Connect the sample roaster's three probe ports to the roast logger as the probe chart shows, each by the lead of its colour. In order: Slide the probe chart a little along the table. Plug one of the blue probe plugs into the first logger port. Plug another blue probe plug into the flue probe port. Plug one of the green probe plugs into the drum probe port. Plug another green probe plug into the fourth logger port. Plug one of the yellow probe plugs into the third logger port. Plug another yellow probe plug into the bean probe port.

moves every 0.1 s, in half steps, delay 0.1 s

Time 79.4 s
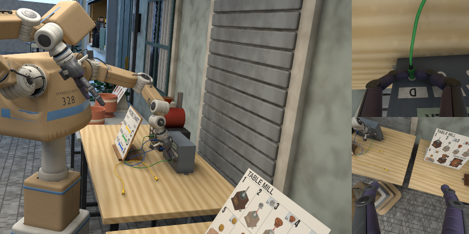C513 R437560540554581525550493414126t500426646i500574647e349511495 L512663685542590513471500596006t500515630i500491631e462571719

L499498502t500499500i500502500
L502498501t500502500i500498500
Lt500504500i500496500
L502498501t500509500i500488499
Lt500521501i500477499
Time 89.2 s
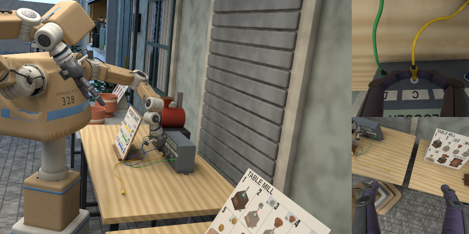C513 R437560540554581525550493414126t500426646i500574647e349511494 L505663698541590513470500595006t500519630i500496630e455570730

L509496504t500491496i500514490
L511496505t500489495i500517488e505492496
L509496504t500488493i500519485
Lt500486492i500521483
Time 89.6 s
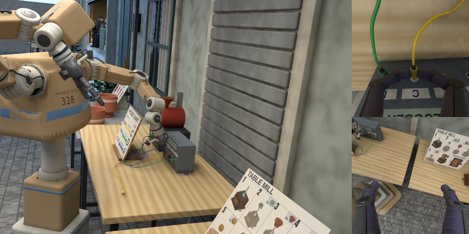C513 R437560540554581525550493414126t500426646i500574647e349510494 L506663698541590513470500595006t500519630i500495630e456569730

Lt500484491i500523481
Lt500484490i500524479
hold
L505496504
L506496505
L510496507
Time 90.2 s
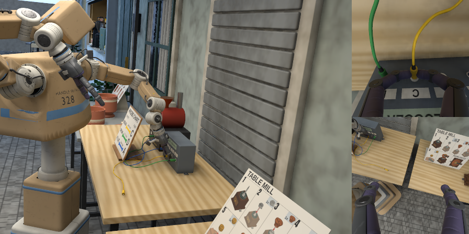C513 R437560540554581525550493414126t500426646i500574647e349510494 L507663698541590513470500595006t500519630i500495630e456569730

L511496508
L514496508500500497500
L514496508
L514494508
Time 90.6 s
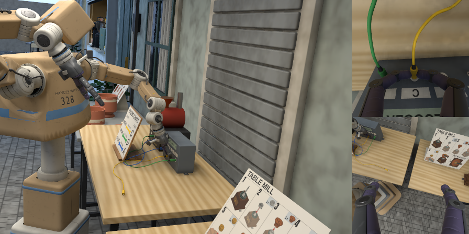C513 R436560540554581525550493414126t500426646i500574647e349510494 L507663698541590513470500596006t500519630i500495630e456569730

hold
hold
hold
L499496502
L493496500
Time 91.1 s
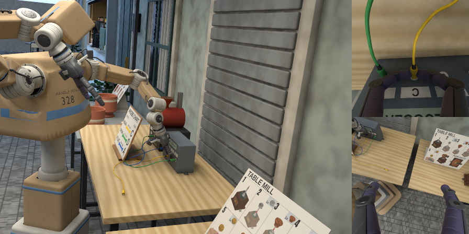C513 R437560540554581525550493414126t500426646i500574647e349510494 L508663699541590512470500596006t500519630i500495630e456569730

hold
L493496500t500486492i500522482
Li500521482
Li500522481
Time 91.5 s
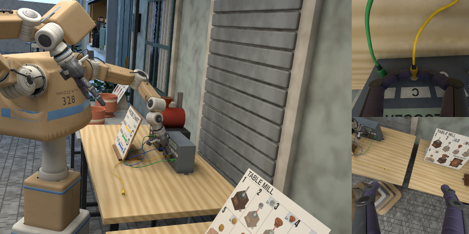C513 R437560540554581525550493414126t500426646i500574647e349511494 L508663699542590513470501595006t500519630i500495630e456569730

Lt500484491i500524479
hold
Lt500488494i500519485
L498498499t500496498i500507496
L500498500t500501500i500499500
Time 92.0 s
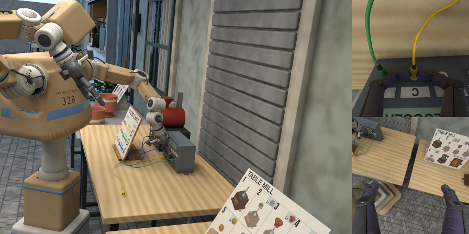C513 R437560540554581525550493414126t500426646i500574647e349511494 L508663699542590513470500595006t500519630i500495631e456569730

L502498501t500504500i500497500
Lt500505500i500495500
L502498501t500515499i500477499
L498496499t500515503i500475500
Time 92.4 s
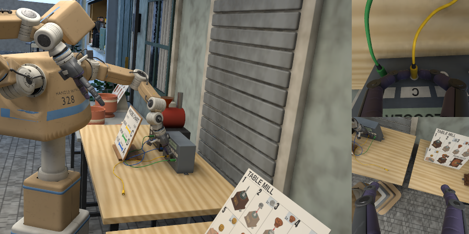C513 R437560540554581525550493414126t500426646i500574647e349510494 L508663699542590513470500595020t500525630i500489631e456569730

L496492499t500508501i500480500
L494486498t500500501i500490500
L491478496500502500500i500494500
L487468491500504500500t500497500i500498500
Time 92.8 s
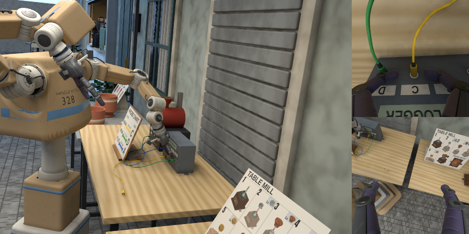C513 R437560540554581525550493414126t500426646i500574647e349510494 L507661698542590512471501596046t500533631i500469630e455568731

L480458480500510503500t500498499i500500501
L473454466499518504500i500501500
L465462443497534508500
L462476420496548512500
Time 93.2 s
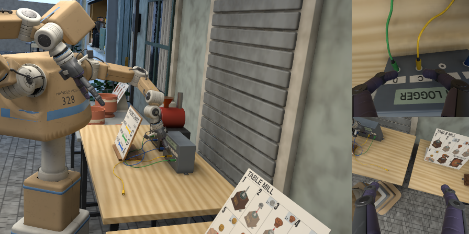C513 R437560540554581525550493414126t500426646i500574647e349510494 L502653691541591505484501599044t500531630i500469631e455564732

L458490405496558512500e519492474
L458498398498562513500
L454502397499564512500
L452502396500564510500
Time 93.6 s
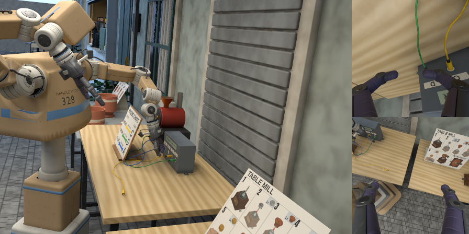C513 R437560540554581525550493414126t500426646i500574647e349511495 L494652670531594489528502596044t500531630i500469630e460564725

L444506393500566507500
L442506393501566506500
L436506394502566504500e532504422
L432504393502566501500
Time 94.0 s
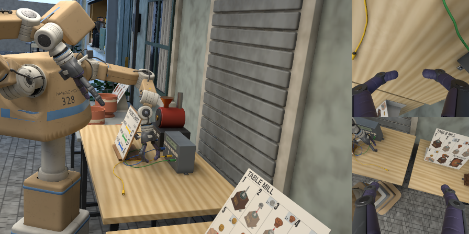C513 R437560540554581525550493414126t500426646i500574647e349510495 L482654646518596478569503572044t500531630i500469630e467566711

L430506399501562498500
L427508400500560497500
L429512407498558496500
L433516415495552496500
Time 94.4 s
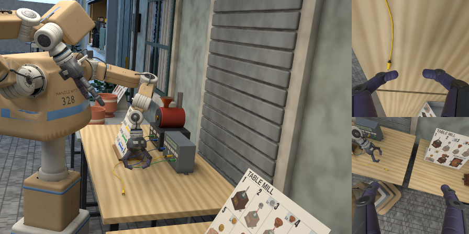C513 R437560540554581525550493414126t500426646i500574647e349510495 L467657625509596472594501535044t500531630i500469630e470569693

L446524431497540498500
L462530450497528498500
L478532472498516499500
L492526487498508499500
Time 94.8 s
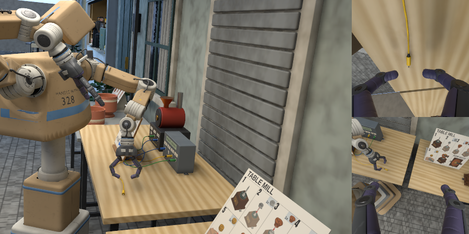C513 R437560540554581525550493414126t500426646i500574647e349510495 L458663613504595470599500513044t500531630i500469630e469574683

L495514496
hold
hold
hold
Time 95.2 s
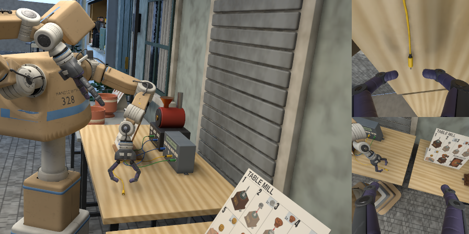C513 R437560540554581525550493414126t500426646i500574647e349510495 L458665612504595469599500512044t500531630i500469630e469576682

hold
hold
L499498504
hold
L499498504
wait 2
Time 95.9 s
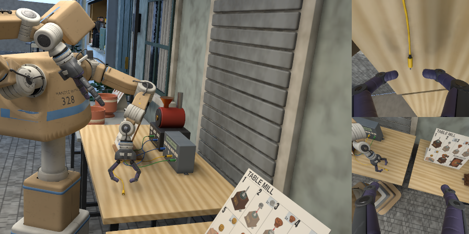C513 R437560540554581525550493414126t500426646i500574647e349510494 L458665612504595469599500512044t500531630i500469630e469576682

L500512497t500493500i500505500e499504492
L500526493e495512486
L500534490500502500500i500505500e493518485
L500536490t500497500i500505500
L500532493i500505500
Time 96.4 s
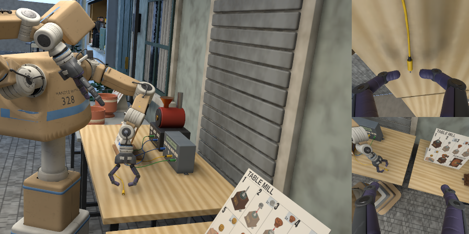C513 R437560540554581525550493414126t500426646i500574647e349511495 L458671611503595470599500511033t500524630i500474630e467579679

L501528496498500499500t500498500i500505500
L500520500t500503499i500505500
L499512502i500505500
L497504500t500504500i500505500
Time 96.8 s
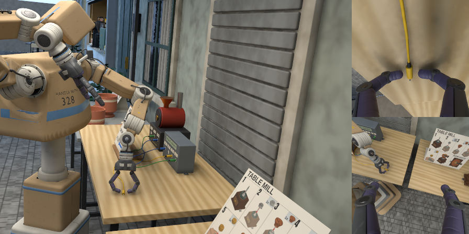C513 R437560540554581525550493414126t500426646i500574647e349511495 L459677609503595469599500511027t500524630i500480630e466583678

Li500505500
Li500504501
Li500504501
Li500504501
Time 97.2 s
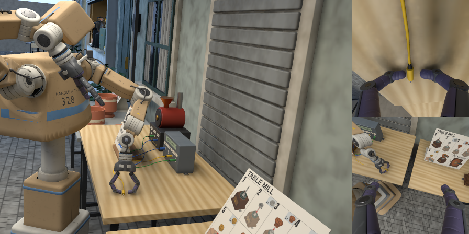C513 R437560540554581525550493414126t500426646i500574647e349511495 L458677609503595469599500511024t500526629i500485630e466583678

Li500505501
Li500505500
Li500505500
Li500505500
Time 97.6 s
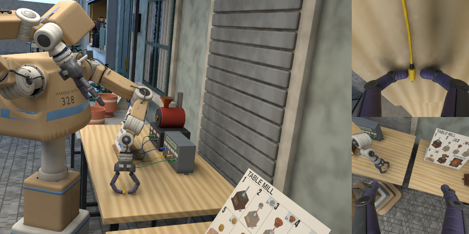C513 R437560540554581525550493414126t500426646i500574647e349511495 L458677609503595469599500511018t500526629i500490630e466583678

Li500505500
Lt500490498i500508495
Lt500483494i500516488
Lt500478490i500522482
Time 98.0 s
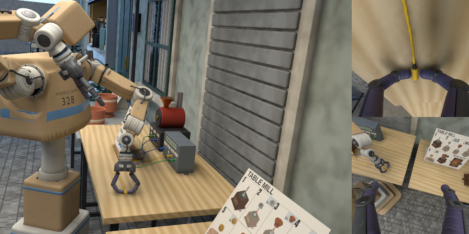C513 R437560540554581525550493414126t500426646i500574647e349511495 L459677609503595469599500511008t500522629i500497629e466583678

L499498502t500484493i500519486
Lt500487494i500517488
Lt500486493i500520485
L499496502t500483491i500523481
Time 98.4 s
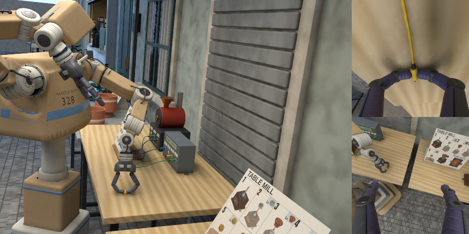C513 R437560540554581525550493414126t500426646i500574647e349511495 L459677609503595469599500511006t500519629i500496629e466583678

L499484504
L502470511t500485492i500522483
L509456529500498503500t500489494i500518487
L518450550503494507500t500493497i500513492
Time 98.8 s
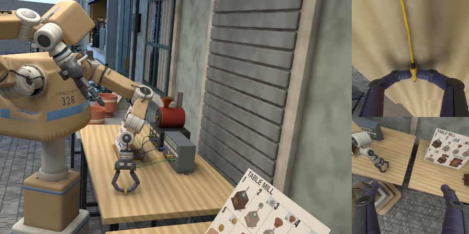C513 R437560540554581525550493414126t500426646i500574647e349511495 L459673611503595469599500511006t500518630i500495630e468579681

L529454573501492508500t500492496i500513491
L534462589502490511500t500490495i500516489
L535470597502488511500t500489493i500518486
L536476600502488511500t500487492i500520484
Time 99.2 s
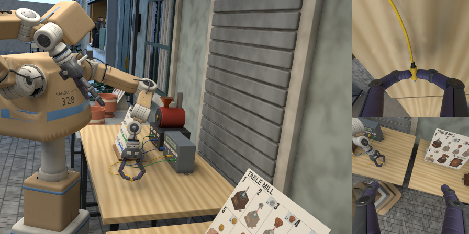C513 R437560540554581525550493414126t500426646i500574647e349511495 L465665626499595470598506518006t500518630i500495630e469572698

L536480603503488512500t500485491i500522482e486468584
L535482602502488511500t500484491i500524480e482468576
L532484605502488511500t500487493i500520484
L528486607502488511500t500491495i500515489
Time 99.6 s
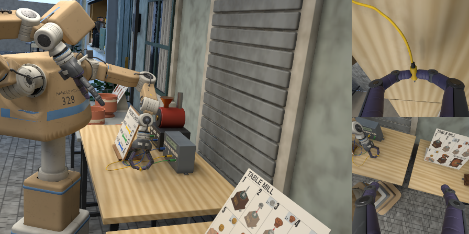C513 R437560540554581525550493414126t500426646i500574647e349511494 L473661647495596471595514527006t500518630i500496630e465566716

L526486608500488510500t500493497i500512492
L523486608500488510500
L520486606500488510500
L515486605500486507500
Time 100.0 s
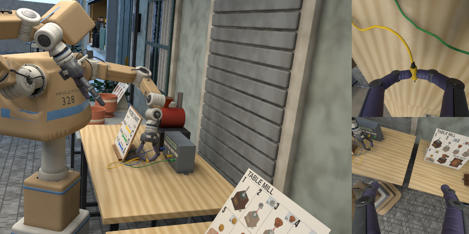C513 R437560540554581525550493414126t500426646i500574647e349511494 L478658670490595470591521535006t500519630i500496630e457563730

L510486606500486507500
L506486608500488507500
L500486609498486506500
L495486605499486504500
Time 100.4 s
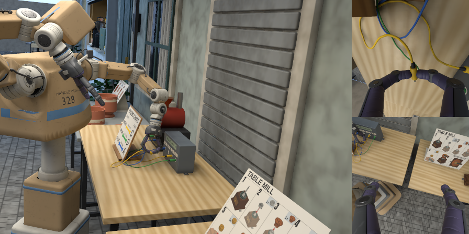C513 R437560540554581525550493414126t500426646i500574647e349511494 L480656693488594468586526544006t500519630i500496630e447560741

L490484602500486503500
L485484603500486503500t500493496
L483484601500486503500t500492496i500513491
L481484605499486502500t500493496i500512491
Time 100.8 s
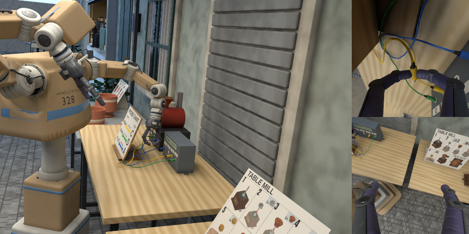C513 R437560540554581525550493414126t500426646i500574647e349511494 L478653715489593466580528552006t500519630i500496630e438559748

L478484602499484502500t500492496i500513491
L474486604500484500500t500493496i500512491
L475486603500482500500t500491495i500514489
L476488601501478498500t500492496i500513491
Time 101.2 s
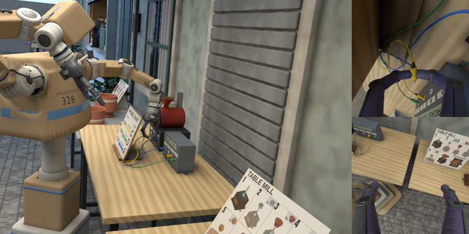C513 R437560540554581525550493414126t500426646i500574647e349511494 L474650737493593464574529561006t500519630i500496630e431558751

L475490603503474500500t500490495i500516489
L475492603504472498500t500489494i500518486
L477494600504468495500t500490495i500516488
L479498596505464494500t500489494i500518486e495506504
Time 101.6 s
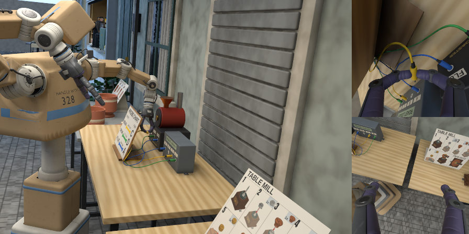C513 R437560540554581525550493414126t500426646i500574647e349510494 L469649759501593464561528574006t500519630i500496630e430559752

L481506598509456494500t500490495i500516488e485506507
L487514597512446494500t500489494i500518486
L489524586514442491500t500487493i500520484
L494528572517440490500t500485492i500522482
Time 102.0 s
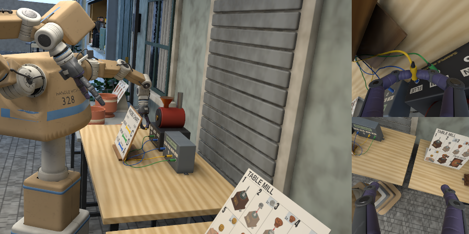C513 R437560540554581525550493414126t500426646i500574647e349511494 L466651779516595472533521592006t500519630i500496630e424561754

L498530560519438491500t500484490i500524479
L504532550519440494500
L506530539518446496500
L506528529515454496500
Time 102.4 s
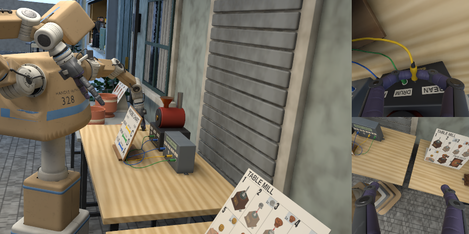C513 R437560540554581525550493414126t500426646i500574647e349511494 L466659792527596493493509599005t500518629i500496630e418560757

L505520521512466497500
L503512512508478499500
L501508506506486499500t500486492i500522482
L499504502506490499500t500490494i500518486
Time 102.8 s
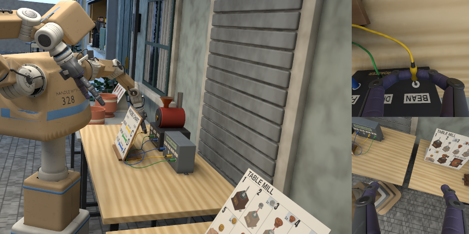C513 R437560540554581525550493414126t500426646i500574647e349511494 L467663797528596507472502596005t500518629i500496630e419561756

L499500502t500493497i500513491
Lt500494497i500512491
L498496499
hold
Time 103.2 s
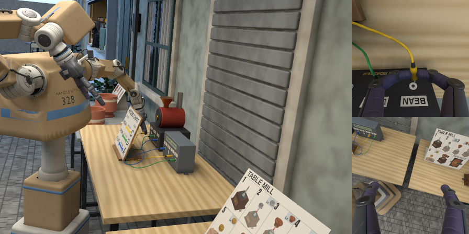C513 R437560540554581525550493414126t500426646i500574647e349511494 L468664798528595509469500595006t500519630i500496630e419561756

hold
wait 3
L498496499499502502500
L500494497499504504500
L502494497497508508500
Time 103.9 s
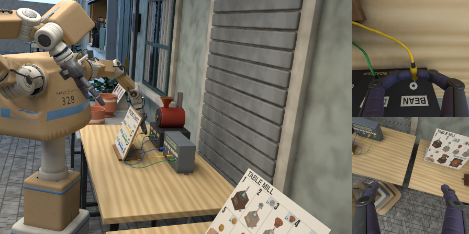C513 R437560540554581525550493414126t500426646i500574647e349511494 L468664798527596509469500595006t500519630i500496630e419561756

L504494498497508508500
L503494500497508508500
L506494499
L507496500
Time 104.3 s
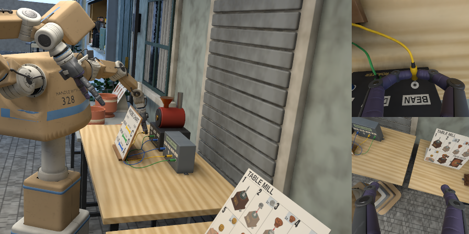C513 R437560540554581525550493414126t500426646i500574647e349511494 L469663798523597505475501597006t500519630i500496630e424563754

L509496501502500501500
L509496501
L510496503
L509496501
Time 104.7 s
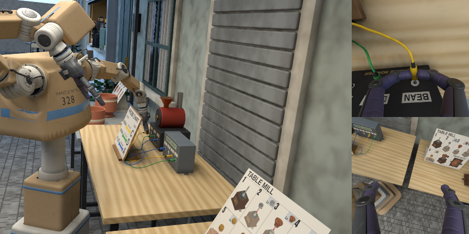C513 R437560540554581525550493414126t500426646i500574647e349511494 L471663798522597505475500597006t500519630i500496630e427565753

L509494501
L510494503t500491496i500514490
L510496503t500489494i500517487
Lt500488494i500519485
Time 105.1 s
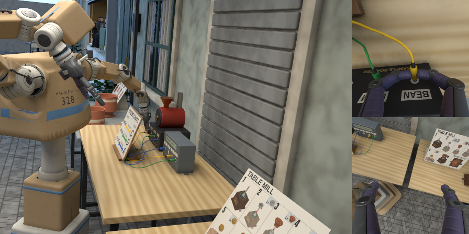C513 R437560540554581525550493414126t500426646i500574647e349510495 L473663799522597505475500597006t500519630i500496630e429566752

Lt500486493i500521483
Lt500485491i500523480
Lt500484490i500524479
L504496501
L506496502t500484491
L508494503
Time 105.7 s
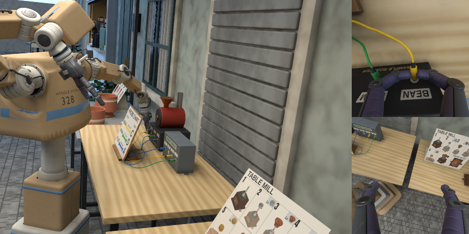C513 R437560540554581525550493414126t500426646i500574647e349510495 L473663799522597505475500597006t500518629i500495630e429567751

L510494503
L514494505
L515494506
L515494503
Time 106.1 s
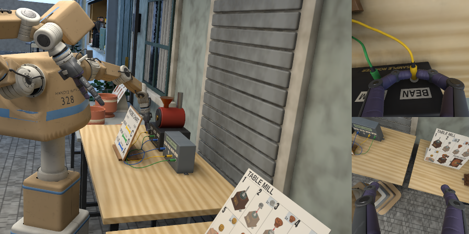C513 R436560540554581525550493414126t500426646i500574647e349510495 L473663800521598505474500597006t500518630i500495631e431568750

Lt500484490i500524480
hold
hold
hold
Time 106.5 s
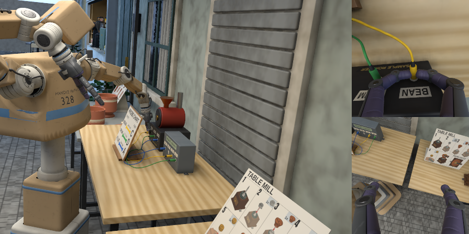C513 R436560540554581525550493414126t500426646i500574647e349510495 L474663800522597505474500597006t500518630i500495631e431569750

hold
L498496499
L494496495
L492496494
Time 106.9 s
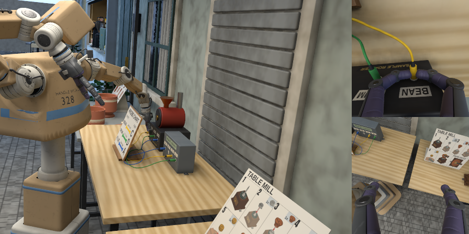C513 R437560540554581525550493414126t500426646i500574647e349510495 L474663800522597506475500597006t500518630i500495631e430568751

Lt500485491i500522482
Lt500485490
Lt500484489i500523480
hold
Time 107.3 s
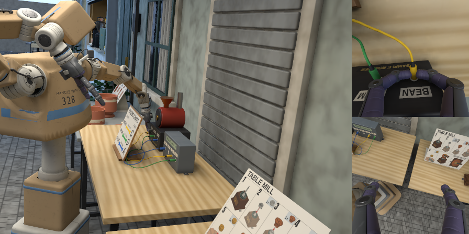C513 R437560540554581525550493414126t500426646i500574647e349511494 L474663800522597506475500597006t500518630i500495631e430567751

hold
L497498500t500491495i500513491
L500500503t500501500i500501500
L503500502t500502500i500498500
Lt500505500i500496500
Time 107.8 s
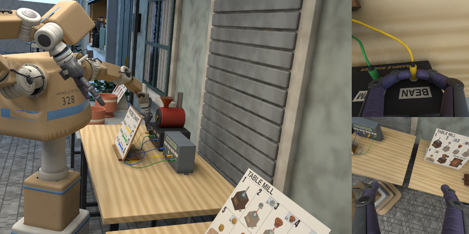C513 R436560540554581525550493414126t500426646i500574647e349511494 L474664800522597505475500597007t500518630i500494631e431569750

L502498501t500510500i500485500
L497496500t500518503i500472499
L494492498t500511501i500476499
L492486497t500504501i500487500
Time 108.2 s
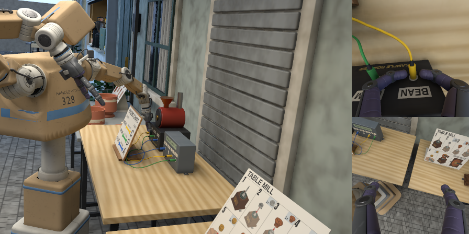C513 R437560541554581524550493414126t500426646i500574647e349511495 L475664800522597506475500597038t500532631i500477631e431569750

L491474496t500498499i500497500
L488464496
L481452499498500499500t500498499i500501500
L474444501
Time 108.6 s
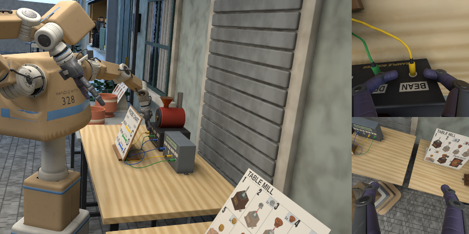C513 R437560540554581525550493414126t500426646i500574647e349511494 L473659800522597506475500597046t500532631i500469631e427563753

L463434510498500496500
L450428521497500493500
L435420532499498487500
L426416538503496482500
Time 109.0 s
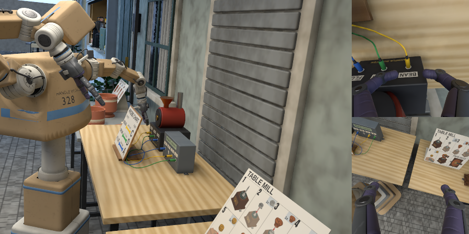C513 R437560540554581525550493414126t500426646i500574647e349511494 L465645803526596505475502597045t500531630i500469631e413557758

L423418535505494479500
L425424532509494477500
L434432526510494480500
L446444520507494483500
